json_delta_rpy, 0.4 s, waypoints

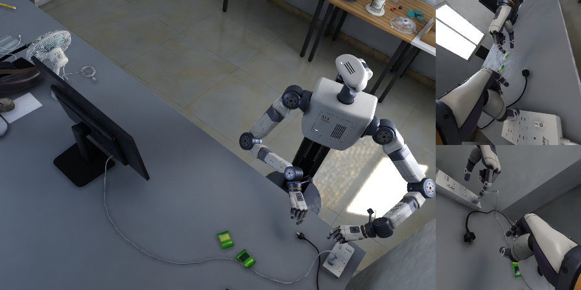R 503 15 136, 50 8 -86, 63 65 42, 17, tips 15 24 125, 15 69 125, 6 43 75, -10 40 67, -22 39 60. L 500 226 115, 25 -19 -95, -24 94 -25, 40, tips 15 -9 124, 15 -85 125, 6 -43 74, -10 -40 67, -22 -39 59. Base. Camera 1383 -166 1688, -57 -17 -80, -41 91 10

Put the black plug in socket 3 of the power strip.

{"right": {"position": {"x": 0.2, "y": 0.4, "z": -1.7}, "rotation": {"roll": 0.0, "pitch": -0.1, "yaw": -0.3}, "thumb": {"thumb_x": -0.3, "thumb_y": 0.3, "thumb_z": -0.2}, "index": {"index_x": -0.5, "index_y": -0.1, "index_z": 0.0}, "middle": {"middle_x": -0.4, "middle_y": 0.4, "middle_z": -0.3}, "ring": {"ring_x": 0.0, "ring_y": 0.0, "ring_z": 0.1}, "little": {"little_x": 0.2, "little_y": 0.0, "little_z": 0.1}}, "left": {"position": {"x": -15.0, "y": -39.7, "z": 0.0}, "rotation": {"roll": -5.5, "pitch": 14.5, "yaw": 20.0}, "thumb": {"thumb_x": 0.2, "thumb_y": -0.1, "thumb_z": 0.1}, "index": {"index_x": 0.3, "index_y": -0.6, "index_z": 0.1}, "middle": {"middle_x": -0.2, "middle_y": 0.0, "middle_z": 0.4}, "ring": {"ring_x": -0.9, "ring_y": 0.0, "ring_z": -0.3}, "little": {"little_x": 0.6, "little_y": 0.4, "little_z": 0.5}}, "base": {"forward": -0.1, "left": -0.3, "turn_left": 0.0}}
